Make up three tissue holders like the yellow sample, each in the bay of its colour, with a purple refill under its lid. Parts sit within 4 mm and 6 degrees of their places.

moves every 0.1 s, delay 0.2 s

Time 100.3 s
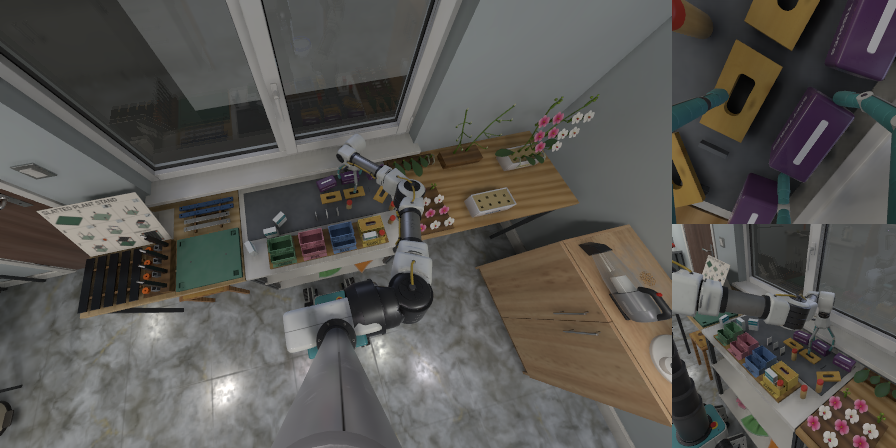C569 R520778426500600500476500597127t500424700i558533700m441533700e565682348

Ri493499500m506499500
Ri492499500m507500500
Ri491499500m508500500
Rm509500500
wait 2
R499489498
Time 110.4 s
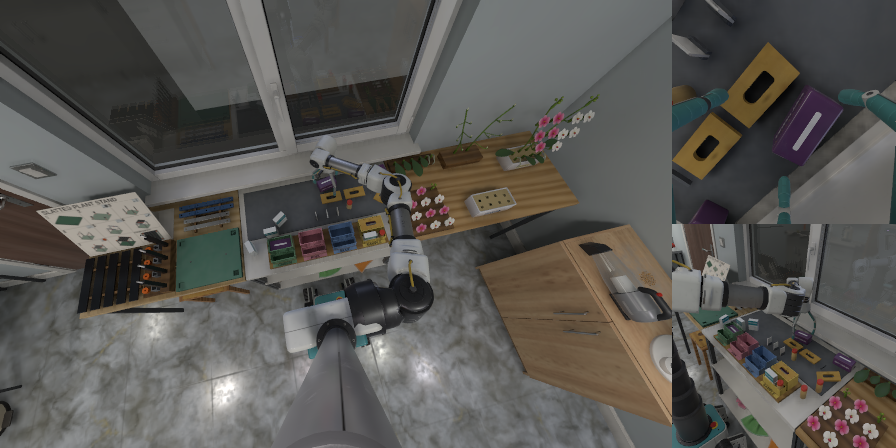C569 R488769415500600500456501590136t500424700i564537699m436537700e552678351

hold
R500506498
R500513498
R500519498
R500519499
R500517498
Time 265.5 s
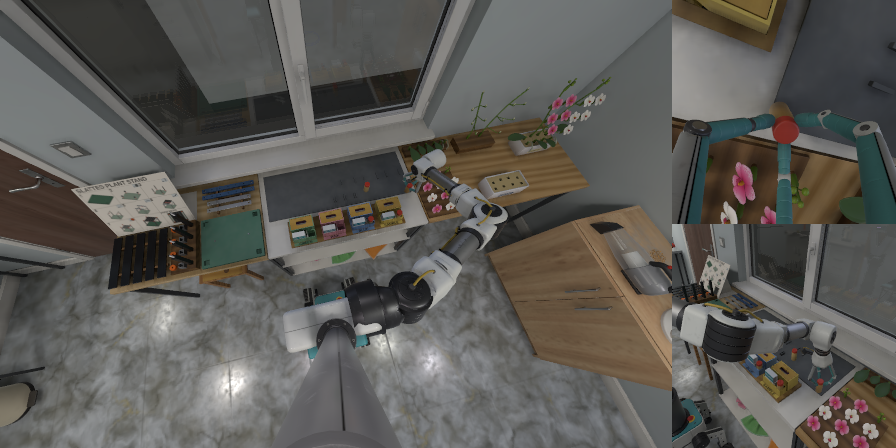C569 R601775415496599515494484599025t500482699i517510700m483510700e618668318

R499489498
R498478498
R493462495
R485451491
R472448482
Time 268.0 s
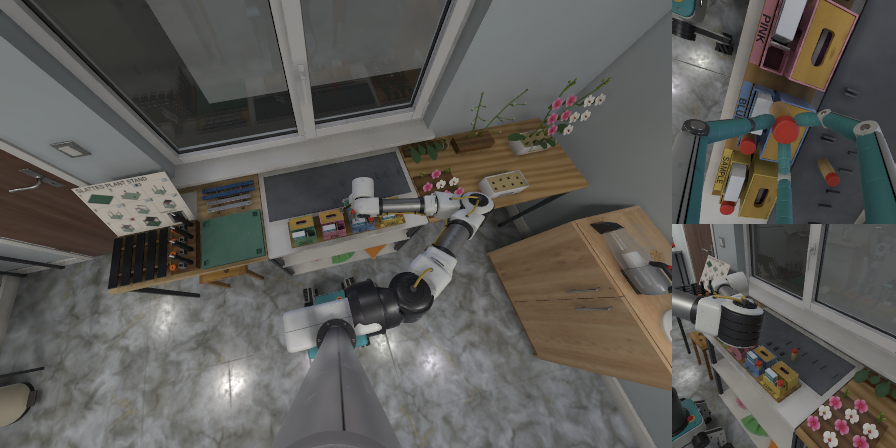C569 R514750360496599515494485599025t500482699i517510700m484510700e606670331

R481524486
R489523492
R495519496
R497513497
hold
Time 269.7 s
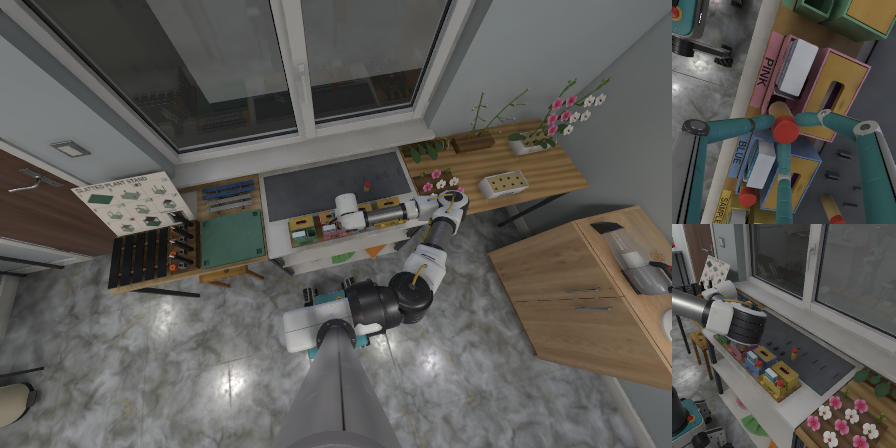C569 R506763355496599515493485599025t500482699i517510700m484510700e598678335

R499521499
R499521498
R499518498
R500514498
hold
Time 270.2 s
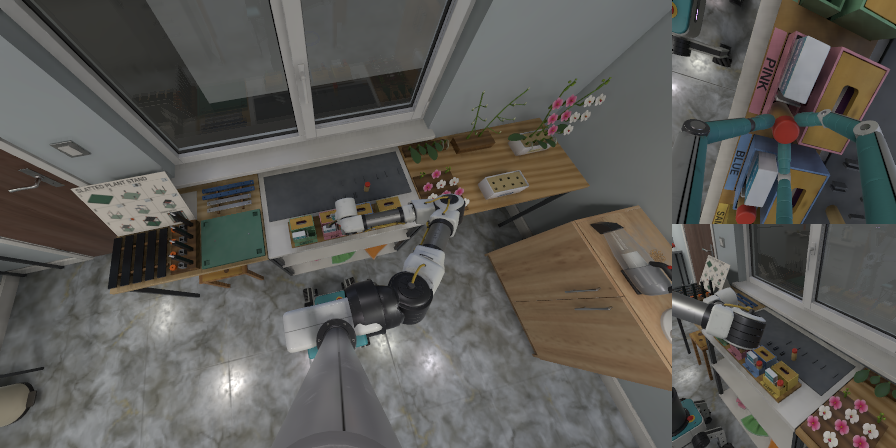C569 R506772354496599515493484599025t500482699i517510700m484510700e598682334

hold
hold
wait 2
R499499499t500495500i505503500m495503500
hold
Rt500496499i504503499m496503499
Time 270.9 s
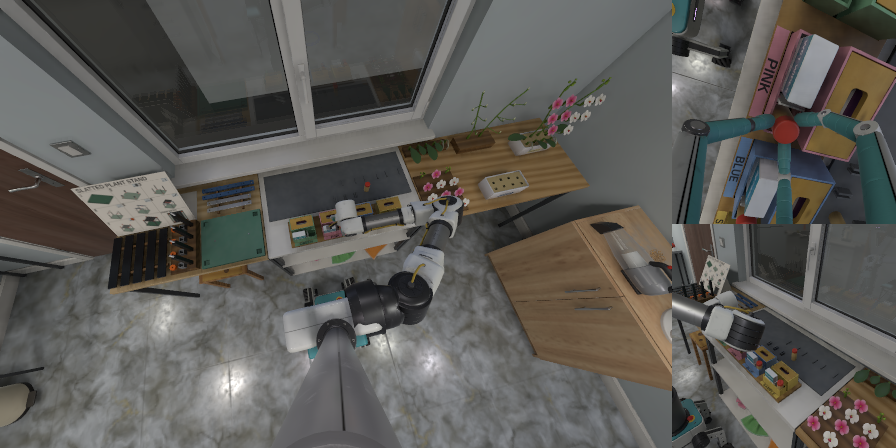C569 R506774354496599515493484599025t500482699i517510700m484510700e598683333

Rt500497500i503501500m497501500
Ri501500500m499500500
Rt500499501i500499500
Ri499500500
Rm501499500
Ri499500500
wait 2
R499491499t500497500i502501500m498502500e503492501
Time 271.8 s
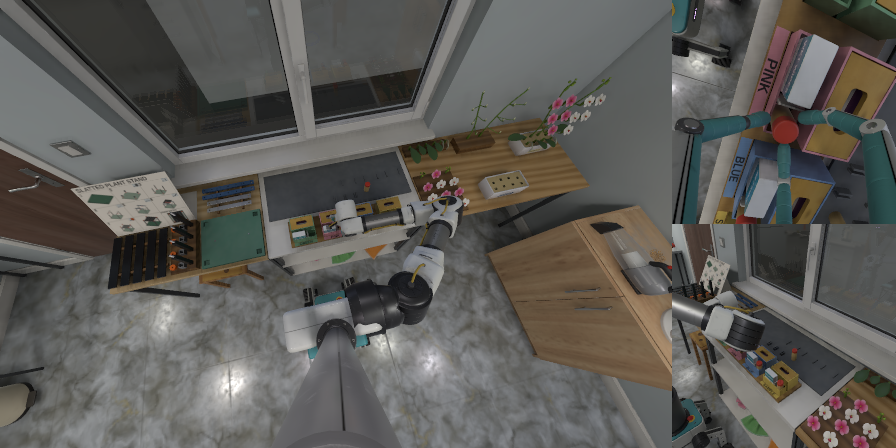C569 R506774355496599515493484599035t500476699i521512699m479512699e598683333

R500482501
R506472510m498501500
R513468521
R521471536
R528478547
R533487555
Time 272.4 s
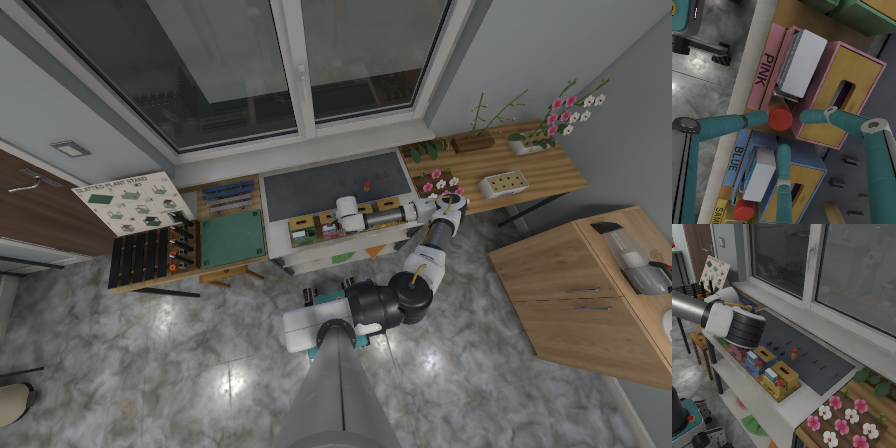C569 R508767358496599516493484598041t500473699i523513699m477513699e601677334

R536493559
R536496560500501500500e511485495
R537497561
R536497561
R537498561
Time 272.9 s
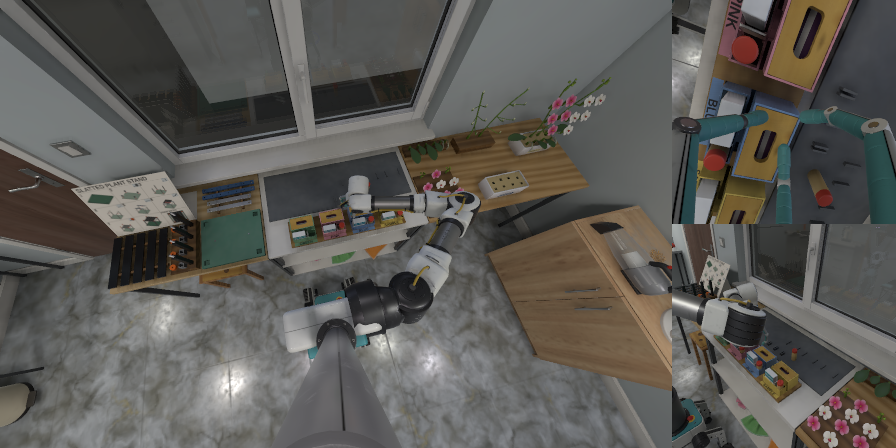C569 R521763379496599515493485599041t500473699i523513699m477513699e605671332

R537498561
R536499560
R534501557
R530504551e488499510
R524507540
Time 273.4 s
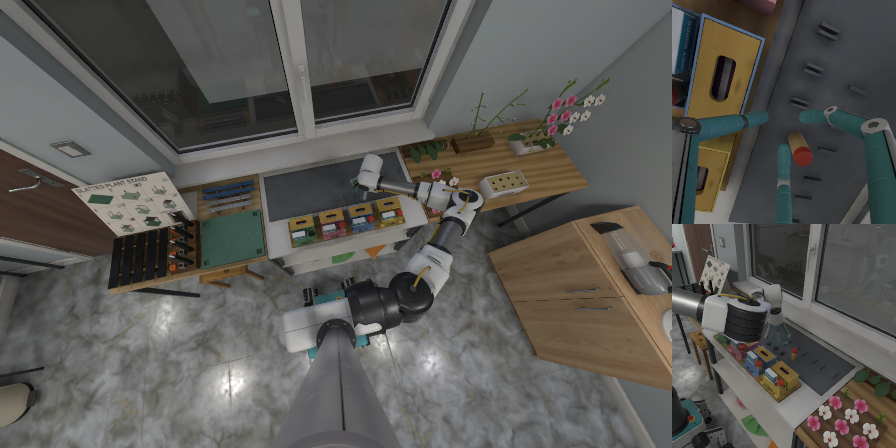C569 R536763405496599515494485599041t500473699i523513699m477513699e604670333

R517509528
R509507515
hold
R501501501
hold
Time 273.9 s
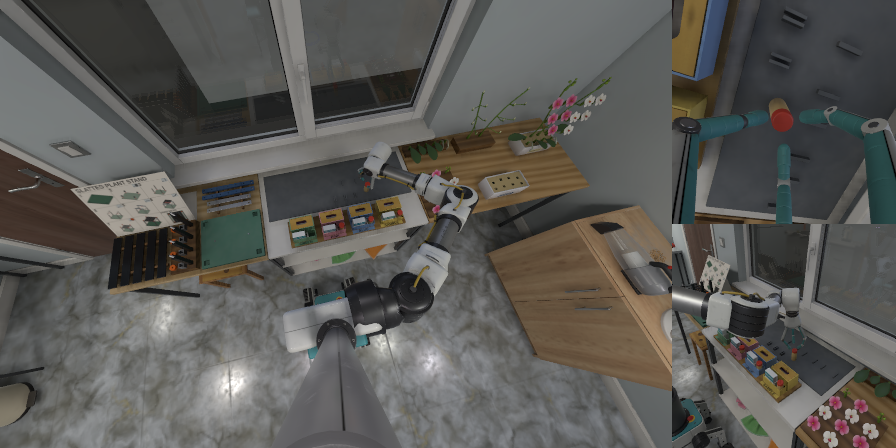C569 R542766416496599515494485599041t500473699i523513699m477513699e600670335

hold
hold
R500506499
R500513499
R500518498
R499518498
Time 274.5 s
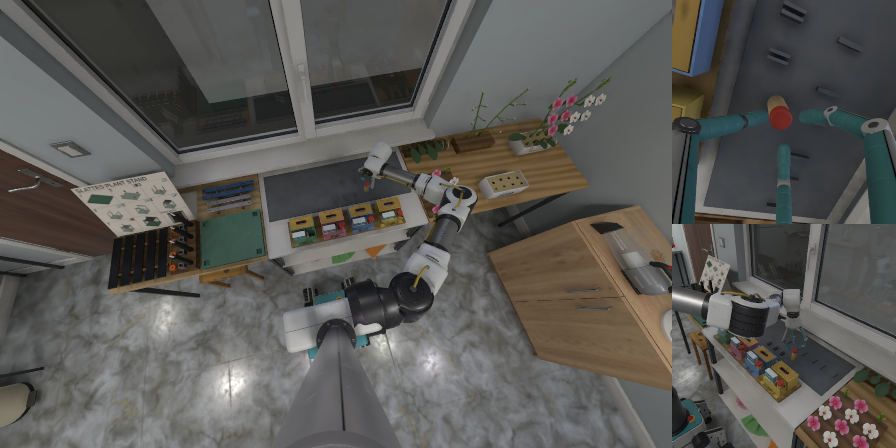C569 R542767416496599515494485599041t500473699i523513699m477513699e600671335

R498516498
R499513498
R499508499
hold
hold
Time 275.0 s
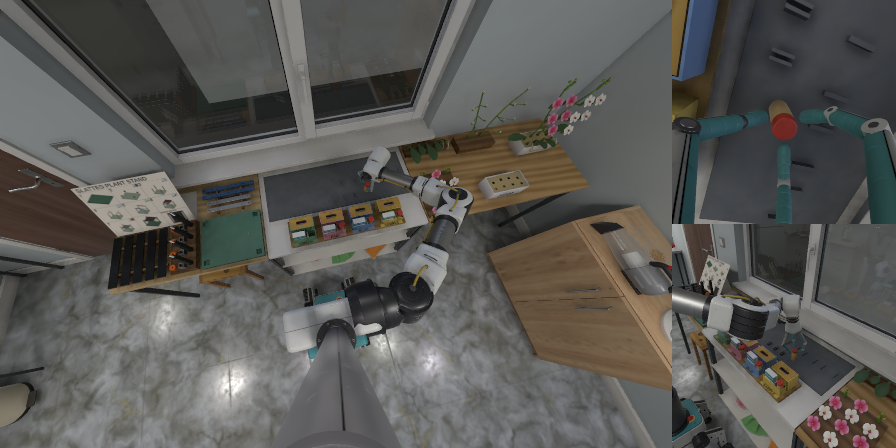C569 R542773416496599515494485599041t500473699i523513699m477513699e599674335

hold
hold
Rt500505500i495497500m505497500
hold
Rt500505500i495497500m505497500
Rt500505500i496498500m504498500
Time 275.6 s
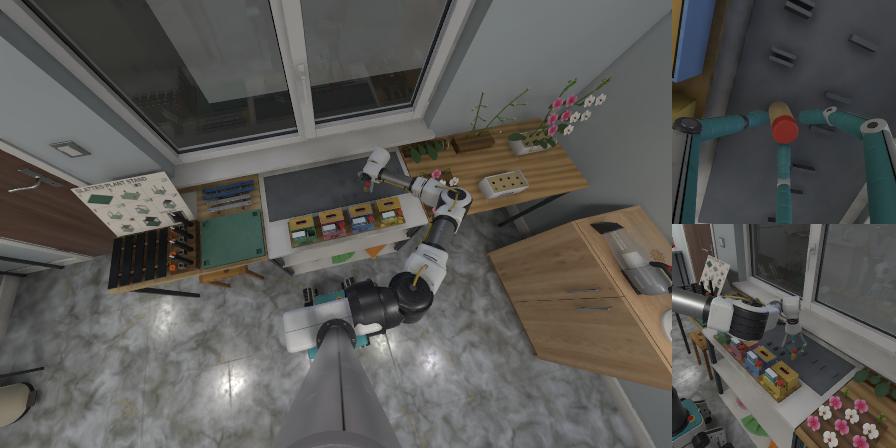C569 R542774416496599515494484599032t500477699i520511699m481511699e599674335

Ri497498500
Rt500503500i497498500
Rt500505500i495497500m504497500
Rt500506499i494496499m506497499
Rt500507499i493496498m506496499
Rt500507498m507496498
Rt500508497i493495497m508495497
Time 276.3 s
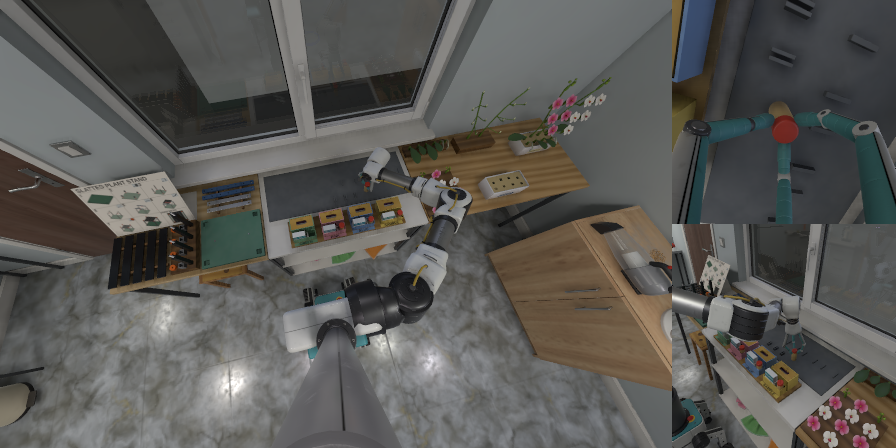C569 R542774416496599515494484599026t500482700i517510701m483510700e599674335

Rt500507497
hold
hold
R499490498
R498479497
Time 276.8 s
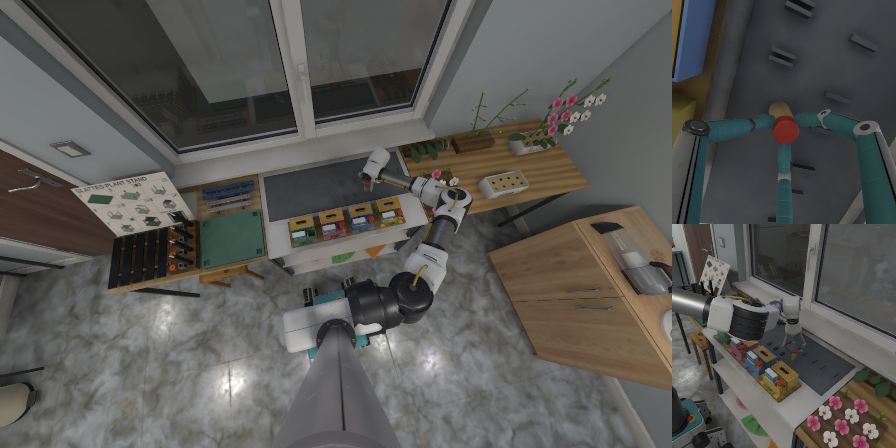C569 R542774416496599515494484599025t500482699i517510700m484510700e599674335

R491465492
R483457484e508482498
R469457472
R459463461
R451473453
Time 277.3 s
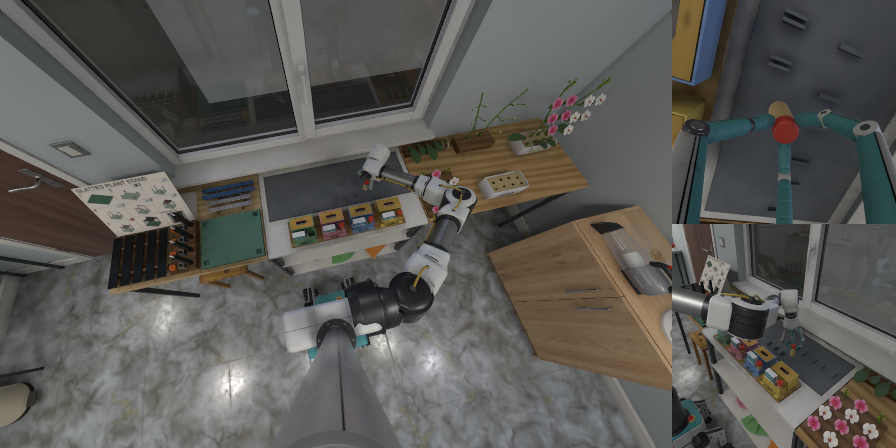C569 R537762411496599516494484599025t500482699i517510700m484510700e601670335

R447481449
R444486448e491499507
R443488447
R443489447
R443490446
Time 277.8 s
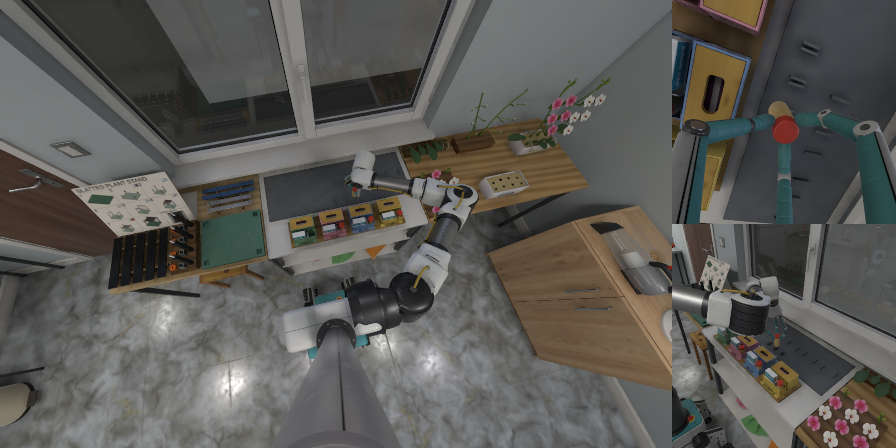C569 R519756395496599516494484599025t500482699i517510700m484510700e599668336

R444490447
R443490446
R443490447e467505517
R443490446499500501500
R443491447
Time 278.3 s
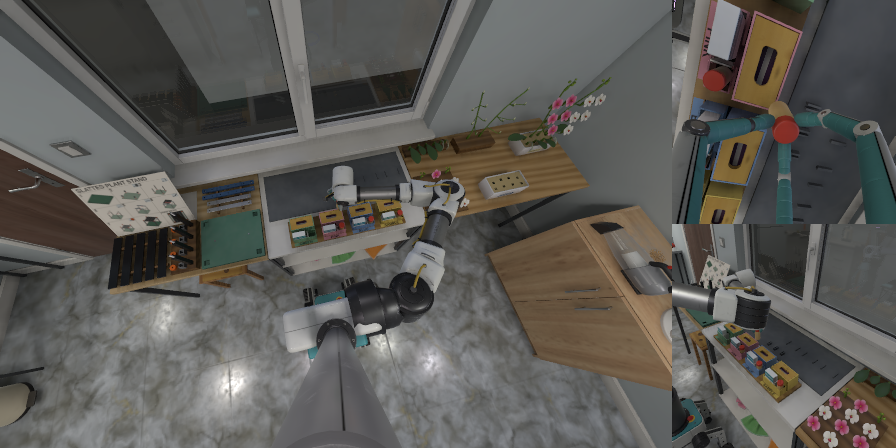C569 R498753375496599516494484599025t500482699i517510700m484510700e589671342

R443491447
R444494447
R446498449e450509514
R454505456e455511510
R463512464
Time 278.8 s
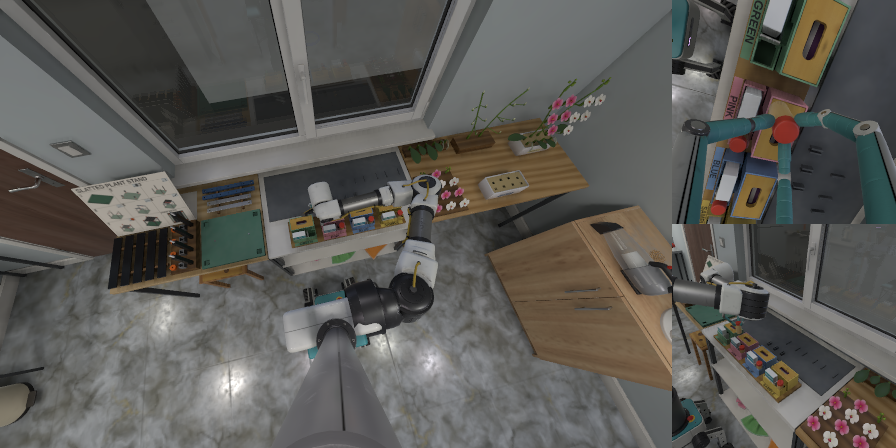C569 R476750353496599515494485599025t500482699i517510700m484510700e572674349

R474519474
R484523483
R491522491
R496519495
R498513497
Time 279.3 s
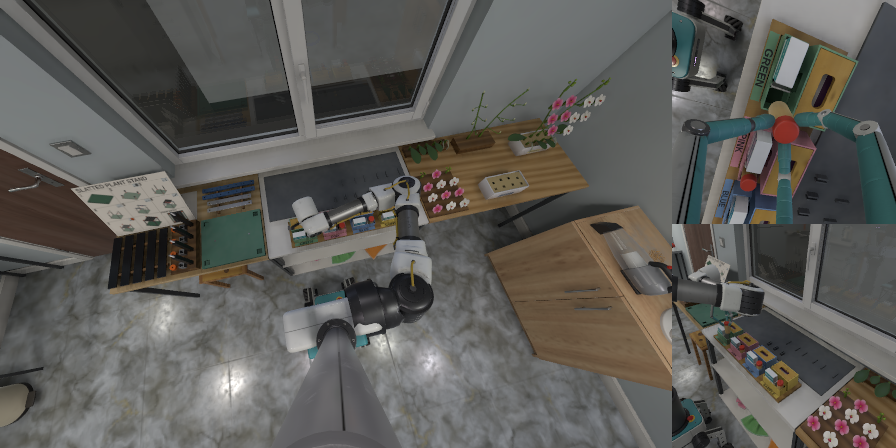C569 R468757346496599515494485599025t500482699i517510700m484510700e561680350

hold
hold
hold
hold
hold
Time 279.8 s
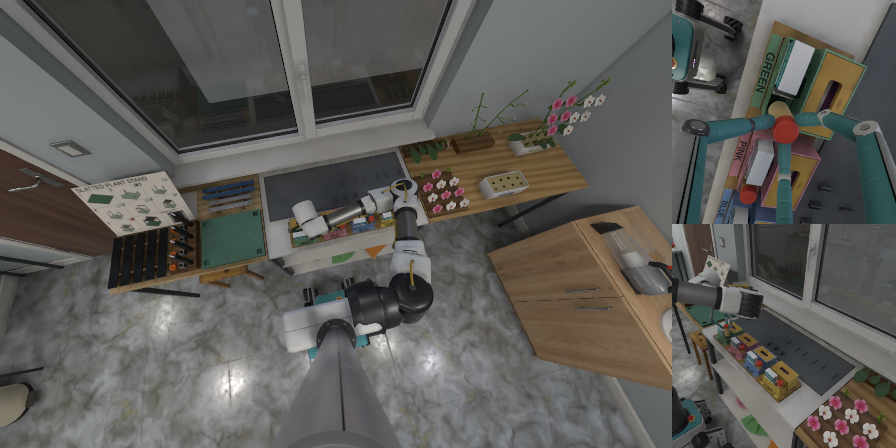C569 R468760345495599515494485599025t500482699i517510700m484510700e561682349

hold
R500502499
R500506499501499499500
R500512499
R500517498
R500520498501500500500
R500521499
R499521498
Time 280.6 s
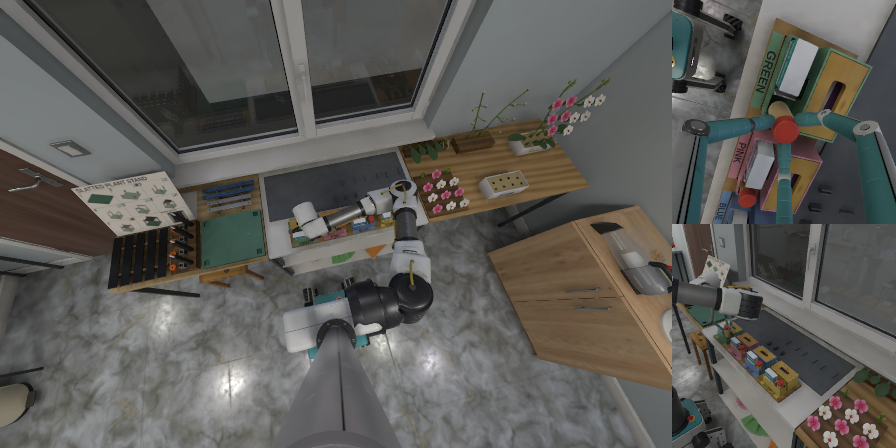C569 R468765345496599515493484599025t500482699i517510700m484510700e561684348

R499521499e500507497
R499518499e500506497
R499514499
hold
hold
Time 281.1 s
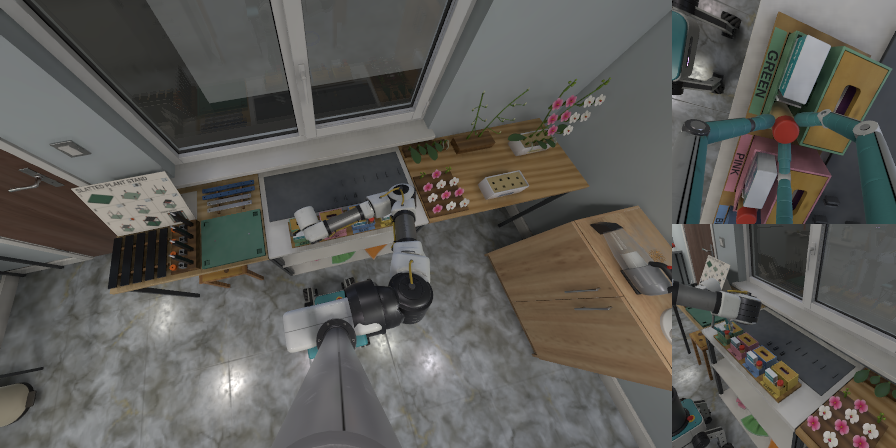C569 R468772345496599516493484598025t500482699i517510700m484510700e560688347

R500501499
hold
hold
hold
Rt500494500i505503500m495503500
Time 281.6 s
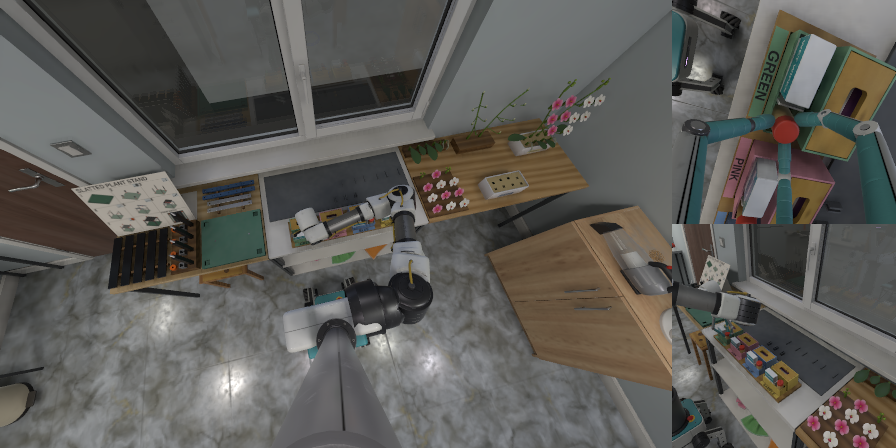C569 R468774345496599516493484598025t500482699i517510700m484510700e560689347

Rt500495500
Rt500495500
R499499499t500497500m497501500
Rt500499500m499500500
Ri499500500m500499500
hold
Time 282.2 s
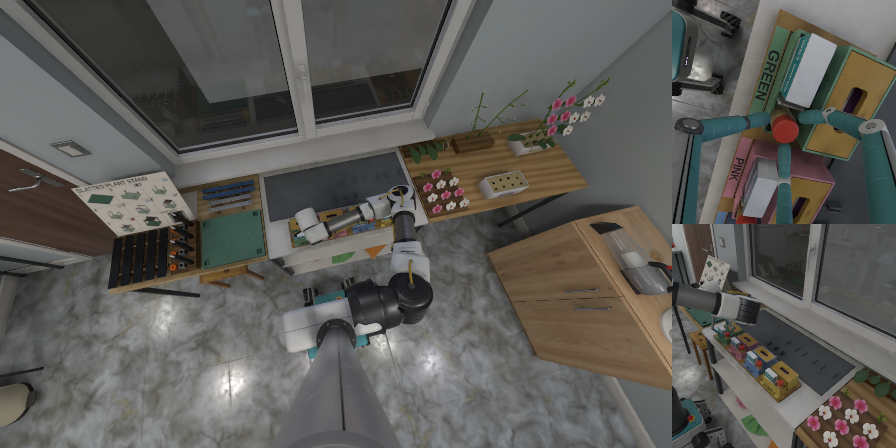C569 R468774345496599516493484598036t500476699i521513700m478512700e560689347

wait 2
R499490499t500494501i505502500m496503500
R499479499t500488501i510505500m491506500
R499461500499500499500t500484500i514508499m486508499
R499447500497500499500t500483499i515509499m485509499e502471510
R499435500494500498500t500483500i515509500m485509500e501463512
R499429500492500498500t500483500i515509500m485509500e500459512
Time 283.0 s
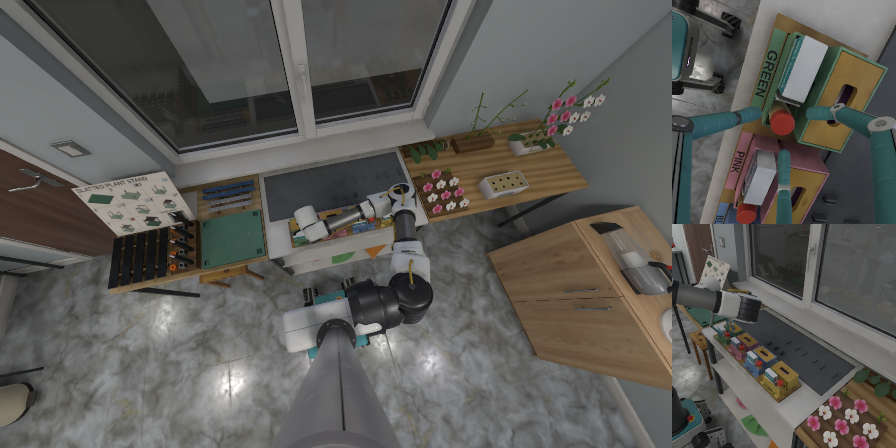C569 R468765345496599515493485599068t500459699i535520699m465520699e560685348

R499428500490500497500t500483500i515509500m485509500e499459511
R499431500490500497500t500483500i515509500m484509500e498459510
R499442500491500497500t500483500i516509500m484509500e497468507
R499456500493500498500t500483500i515509500m485508500e498474505
R499472499t500484500i515508500m485508500e499486502
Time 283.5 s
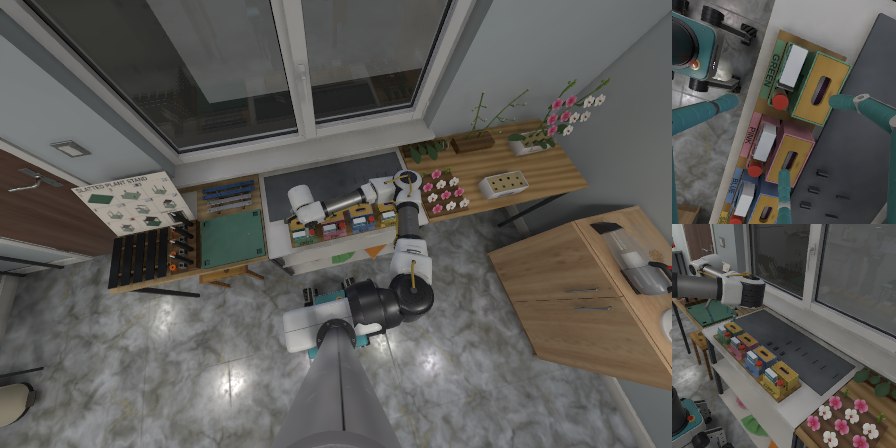C569 R468740345499600504493496600125t500431700i559535700m440535700e560669352

R499485499t500484500i515508500m485508500e500492501
Rt500484500i514508500m486508500
hold
hold
hold
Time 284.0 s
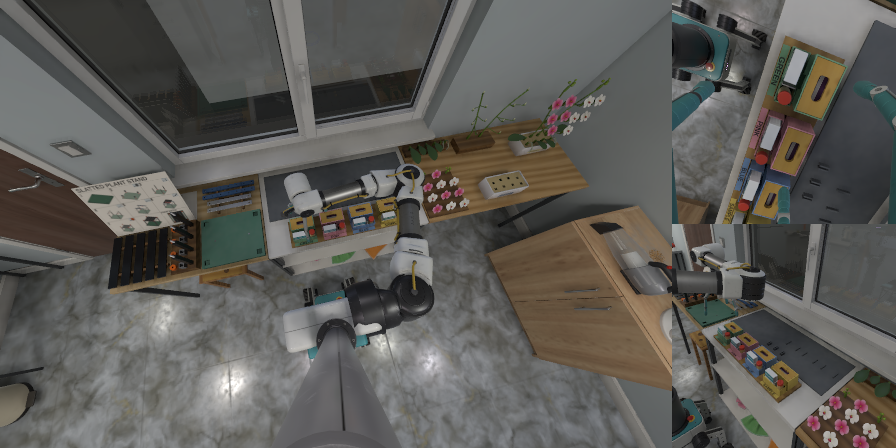C569 R468733345500600500493500600175t500404700i583548700m417548700e559666353

hold
hold
hold
hold
hold
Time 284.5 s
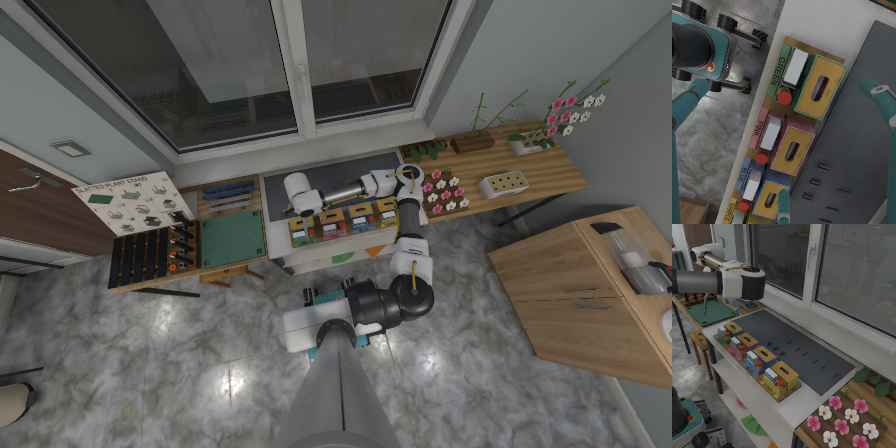C569 R468733345500600500493500600175t500403700i583548700m417548700e559666353

hold
hold
hold
hold
hold
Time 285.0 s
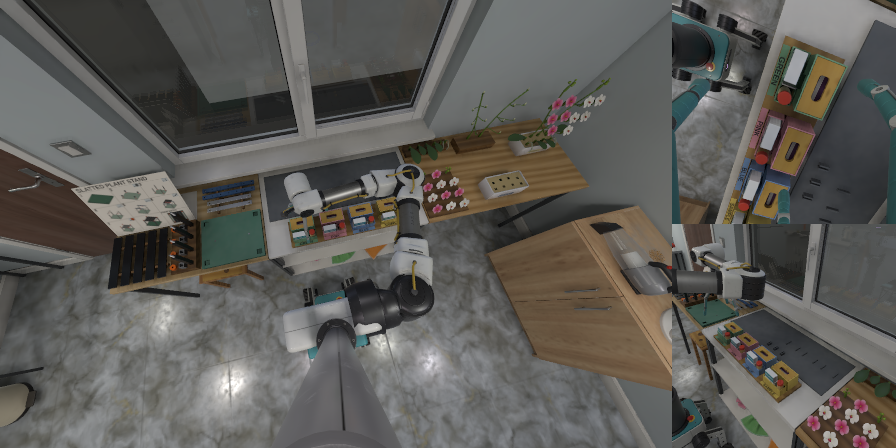C569 R468733345500600500493500600175t500403700i583548700m417548700e559666353

done
